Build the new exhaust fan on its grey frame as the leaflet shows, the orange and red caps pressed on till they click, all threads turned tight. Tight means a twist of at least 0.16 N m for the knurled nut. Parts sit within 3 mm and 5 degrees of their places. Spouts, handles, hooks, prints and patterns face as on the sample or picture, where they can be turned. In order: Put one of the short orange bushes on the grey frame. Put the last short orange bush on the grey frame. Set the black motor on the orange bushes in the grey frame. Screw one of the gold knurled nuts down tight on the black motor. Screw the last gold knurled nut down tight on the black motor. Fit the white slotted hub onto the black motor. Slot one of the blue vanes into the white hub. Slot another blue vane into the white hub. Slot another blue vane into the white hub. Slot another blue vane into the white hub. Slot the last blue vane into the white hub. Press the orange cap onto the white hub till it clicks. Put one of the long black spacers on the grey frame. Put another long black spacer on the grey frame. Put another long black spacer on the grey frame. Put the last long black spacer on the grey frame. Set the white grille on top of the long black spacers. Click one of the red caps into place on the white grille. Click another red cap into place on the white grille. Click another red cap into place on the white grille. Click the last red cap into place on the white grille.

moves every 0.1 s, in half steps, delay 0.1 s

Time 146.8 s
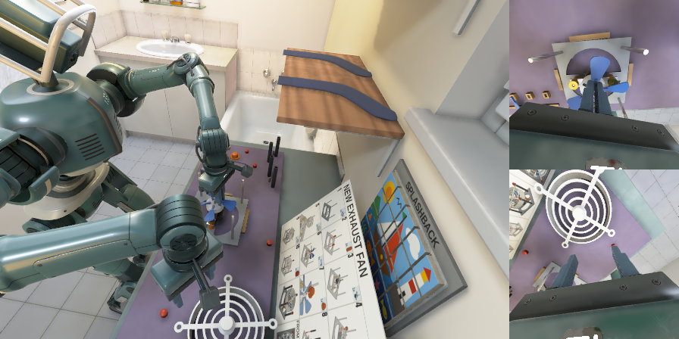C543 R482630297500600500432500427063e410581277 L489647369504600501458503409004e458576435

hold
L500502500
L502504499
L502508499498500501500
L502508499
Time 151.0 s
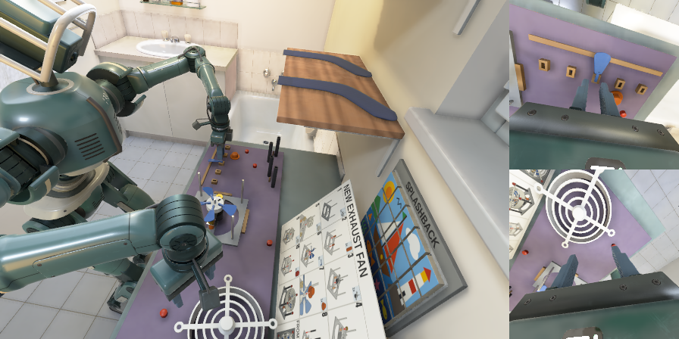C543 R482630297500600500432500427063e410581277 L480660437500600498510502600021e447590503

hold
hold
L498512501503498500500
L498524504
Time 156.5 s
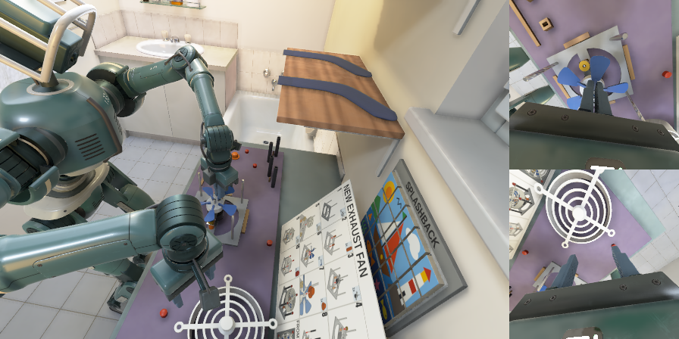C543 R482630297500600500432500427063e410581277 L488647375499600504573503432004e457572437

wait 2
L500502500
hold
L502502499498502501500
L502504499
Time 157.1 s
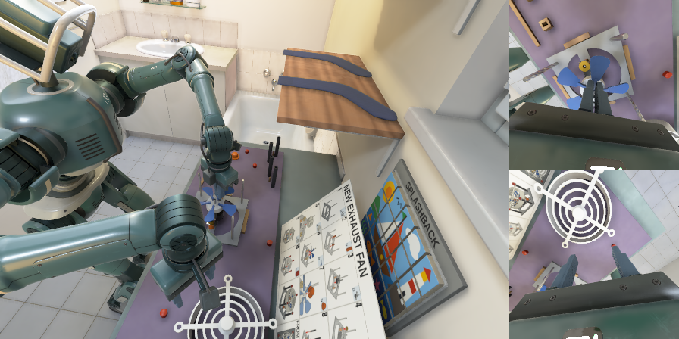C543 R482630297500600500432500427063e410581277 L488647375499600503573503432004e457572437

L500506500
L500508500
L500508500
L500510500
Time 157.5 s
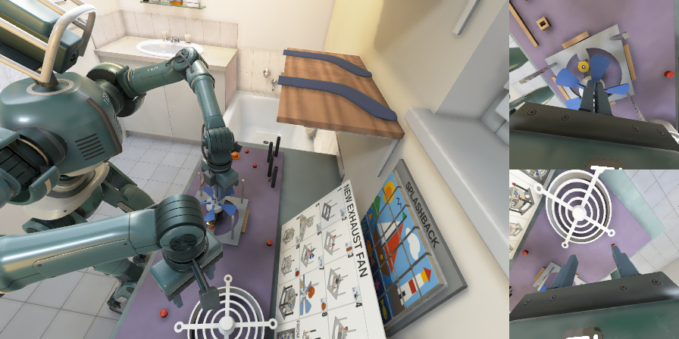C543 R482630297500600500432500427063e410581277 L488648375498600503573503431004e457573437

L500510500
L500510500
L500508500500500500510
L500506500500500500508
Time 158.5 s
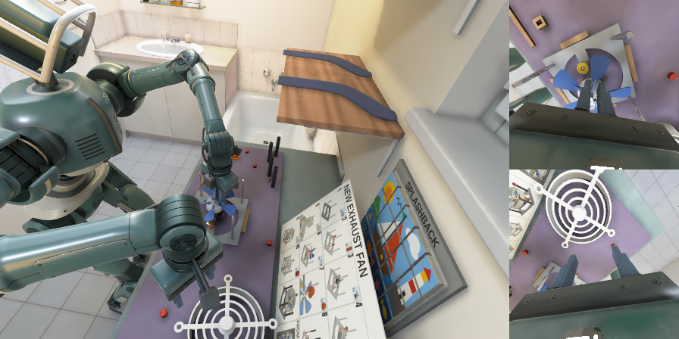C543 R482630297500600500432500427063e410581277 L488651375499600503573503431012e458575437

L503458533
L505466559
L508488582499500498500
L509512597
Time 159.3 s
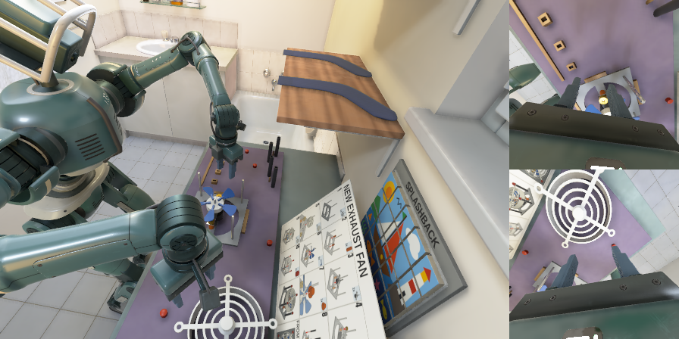C543 R482630297500600500432500427063e410581277 L490647403499600501573502432049e456568463

L509522599499500498500e487526591
L509520599e484536594
L509522599500498500500e479542590
L508522598e472542585
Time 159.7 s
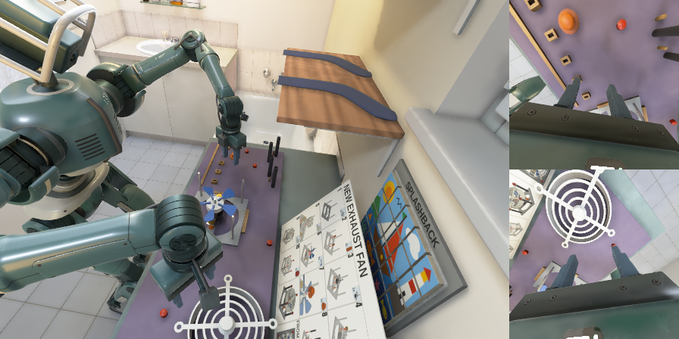C543 R482630297500600500432500427063e410581277 L491652426500600500573500432049e453572484

L509522597497500500500e467548581
L508522592e464540571
L505526565e476526541
L503526533
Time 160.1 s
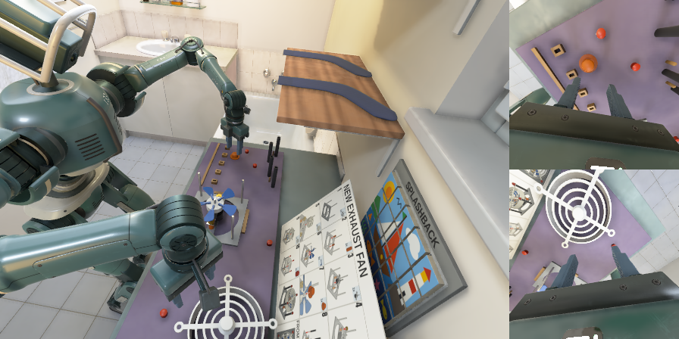C543 R482630297500600500432500427063e410581277 L492658449500600498574499432049e444583503

L503518513
hold
hold
hold
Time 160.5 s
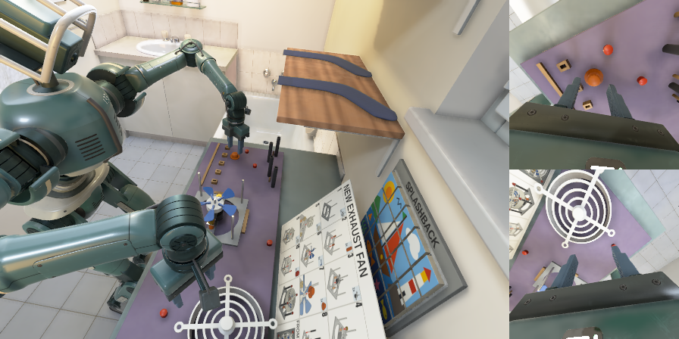C543 R482630297500600500432500427063e410582277 L492661452500600499574499432049e444584504

hold
L500514500500498500500
L500528500
L500534500e507520499
L500530500500500500460e505528504
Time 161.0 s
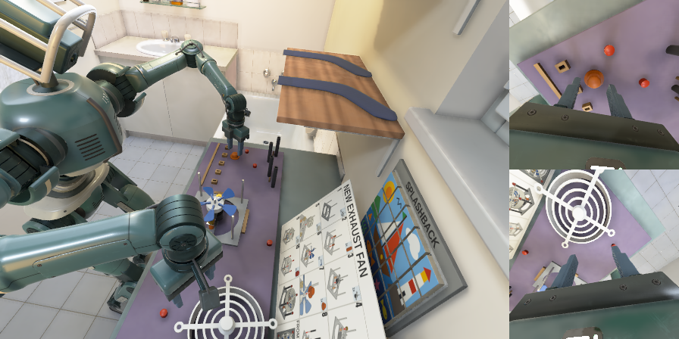C543 R482630297500600500432500427063e410582277 L492664452500600499574499433049e445585504

L500520500500500500460e504520502
L500510500502500499460e501508502
L502502499499500498465
L500500500500500500500
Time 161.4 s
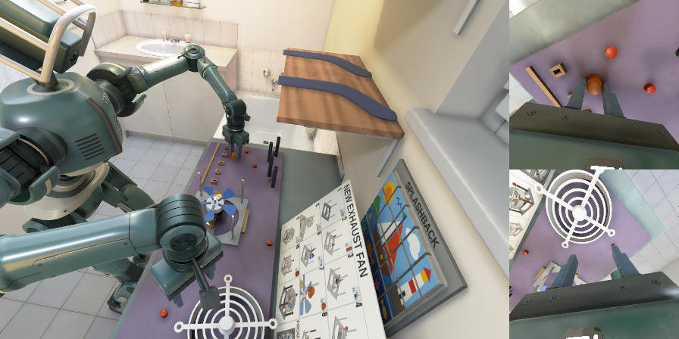C543 R482630297500600500432500427063e410581277 L493669452500600500574500433028e446589504

hold
hold
hold
hold
L500482500
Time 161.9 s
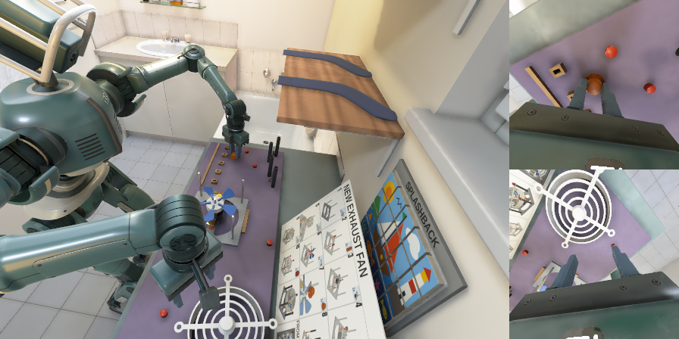C543 R482630297500600500432500427063e410581277 L493669452500600500574500433026e446589504

L500462497
L499444486
L495436471
L491446443
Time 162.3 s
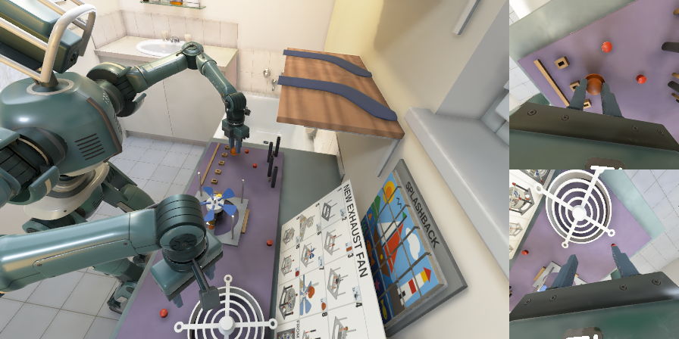C543 R482630297500600500432500427063e410581277 L492660450500600499574499433026e445587504

L489462417
L490476406e535472437
L489482405
L487484401
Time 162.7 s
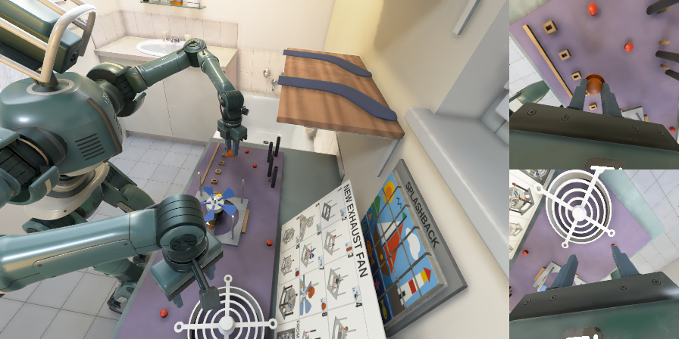C543 R482630297500600500432500427063e410581277 L491651432500600500574500433026e450581494

L487486401
L489486402
L489484402
L488484403
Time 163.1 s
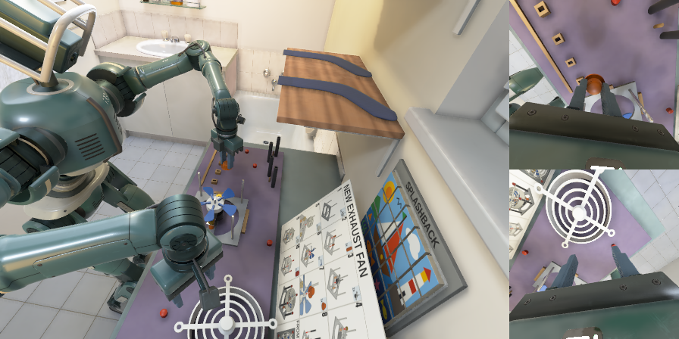C543 R482630297500600500432500427063e410581277 L488648410500600500574500433026e457578478

L488484403
L488486403
L488486403
L489484407
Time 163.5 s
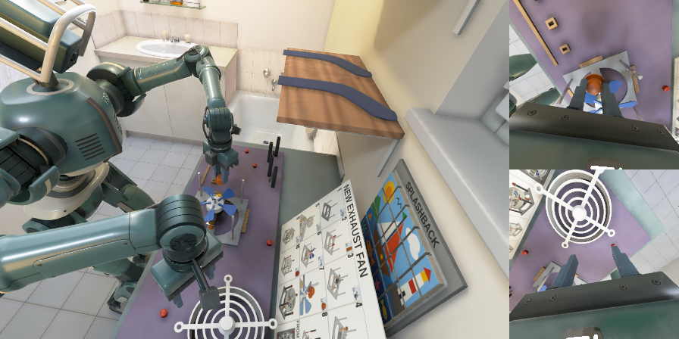C543 R482630297500600500432500427063e410581277 L486644388500600500574500433026e461577459

L490488416
L492502441
L494514466
L499512488
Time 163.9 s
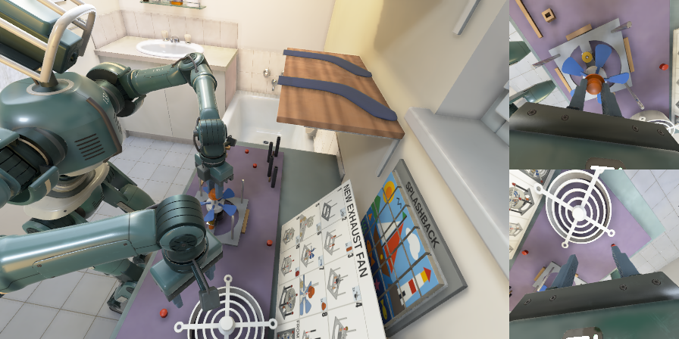C543 R482630296500600500432500427063e410581277 L484643372500600500574500433026e460578442

L500506497
hold
hold
L500502500
L500508500
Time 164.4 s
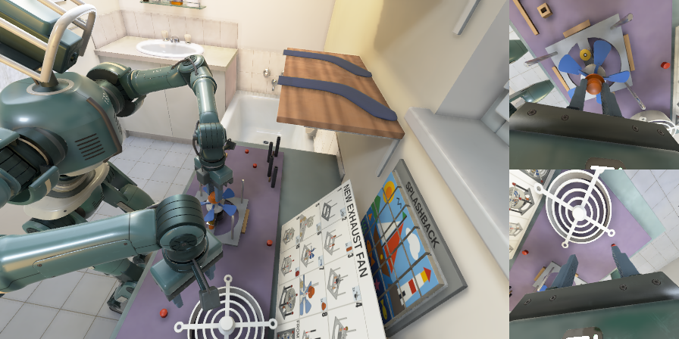C543 R482630297500600500432500427063e410581277 L484644371500600500574499433026e460579440

L500510500
L500510500
L500510500e499498498
L500514500
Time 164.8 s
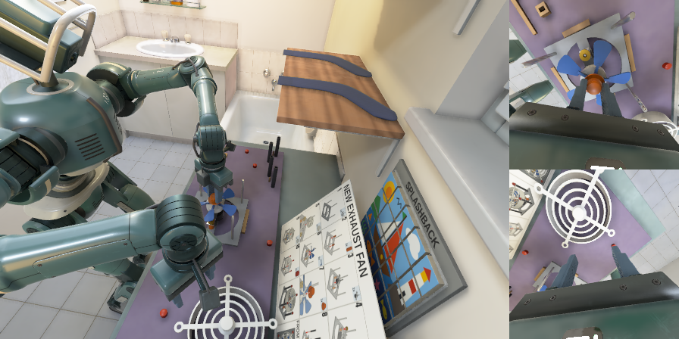C543 R482630297500600500432500427063e410581277 L484646371500600499574499433026e461580440

L500518500
L500520500
L500522500
L500530500
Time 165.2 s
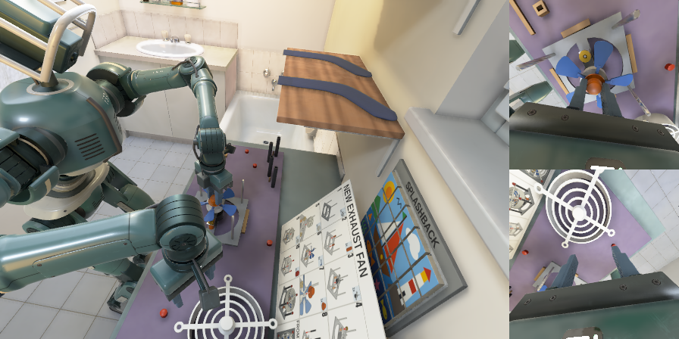C543 R482630297500600500432500427063e410581277 L484648371501600499574499433026e461580440

L500538500
L499542498
L499544498
hold
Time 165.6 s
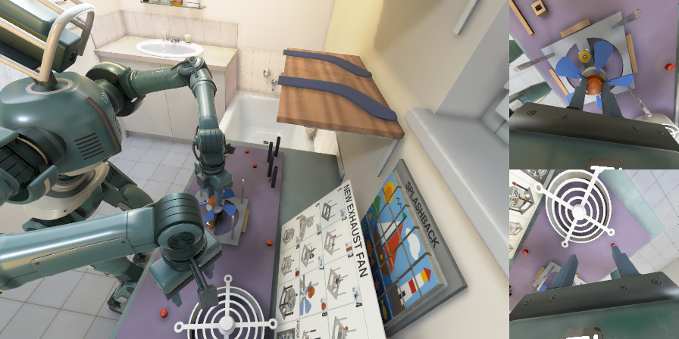C543 R482630297500600500432500427063e410581277 L484649371501600499574498433027e461580440

hold
L500528500
L500518500
L502508499
L502498499
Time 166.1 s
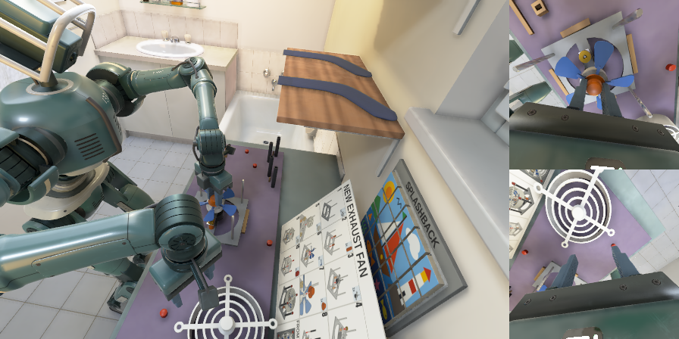C543 R482630297500600500432500427063e410581277 L484649371501600499574499433026e461580440

L502496499
hold
hold
L500500500
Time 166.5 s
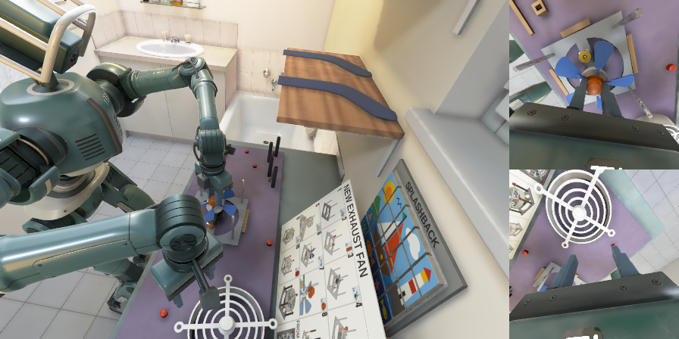C543 R482630297500600500432500427063e410581277 L484649371500600499574499433026e461580440

hold
hold
hold
L500500500
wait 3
L500500500500500500511
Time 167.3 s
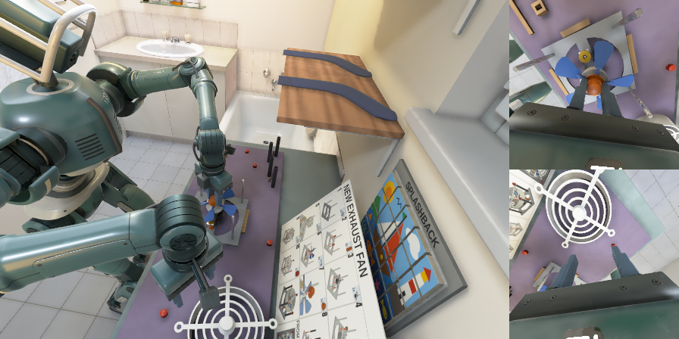C543 R482630297500600500432500427063e410581277 L484649371501600499574499433026e461580440

hold
hold
hold
L500496500500500500494
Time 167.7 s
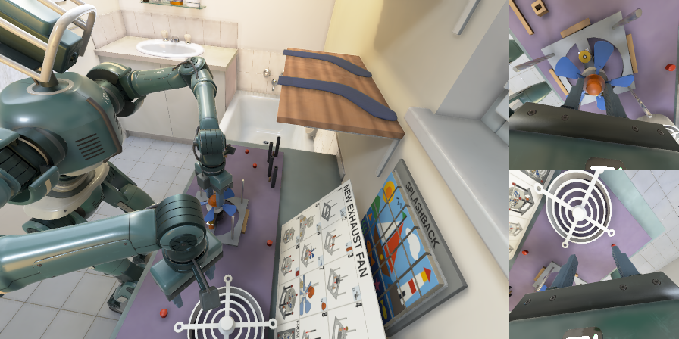C543 R482630297500600500432500427063e410581277 L484649371501600499574499433037e461580440

L500476500
L501460507498498501500
L505462539495490506500
L511472573489480511500
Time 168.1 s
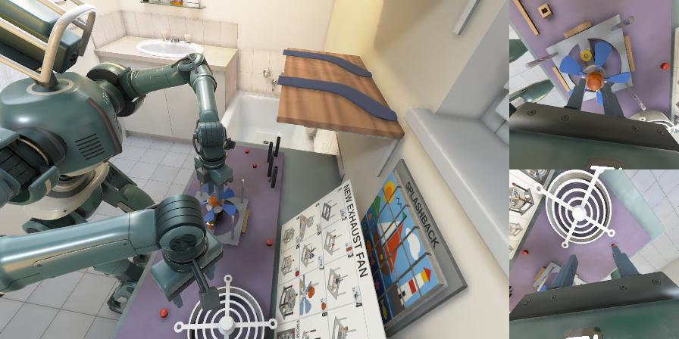C543 R482630296500600500432500427063e410581277 L484643373500600498575499434031e460578441

L513484591483474514500
L514492596481474512500
L518496598481472512500
L522496597480472513500
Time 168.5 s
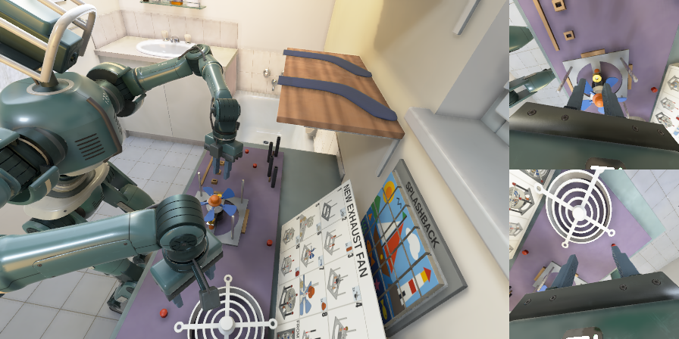C543 R482630297500600500432500427063e410581277 L487640393492598484587499450031e460578465

L532496594479472512500
L543496591477470510500
L555496584479470509500
L564496579478472507500
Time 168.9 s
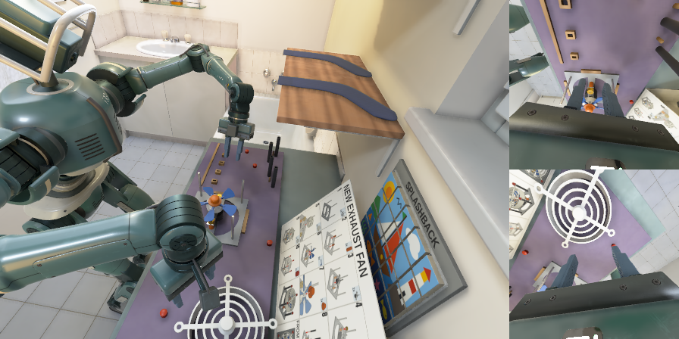C543 R482630297500600500432500427063e410581277 L495639414490593465596499471031e455583488

L571498572478472504500
L577498567478472504500
L580496567477472503500
L582496566477472500500
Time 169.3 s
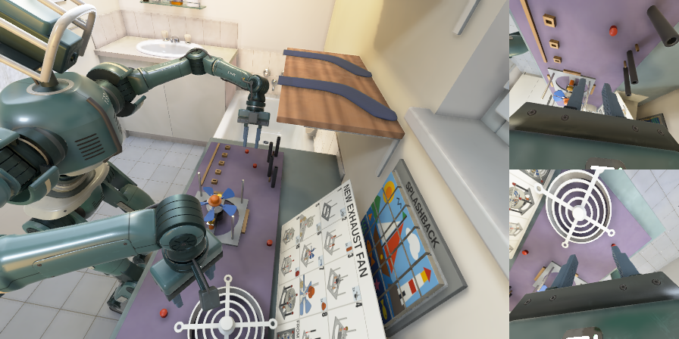C543 R482630297500600500432500427063e410581277 L511639430496585448600500493031e451590498

L582496566477472500500
L574500559479474499500
L552512543486482498500
L528518523492490499500
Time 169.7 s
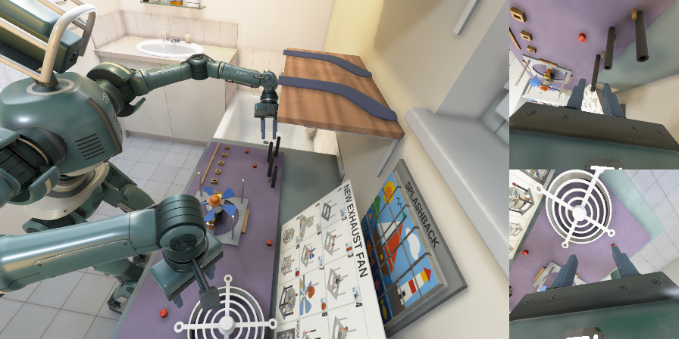C543 R482630297500600500432500427063e410581277 L528639446509575435599500514031e451597499

L513514507
hold
L499500498
hold
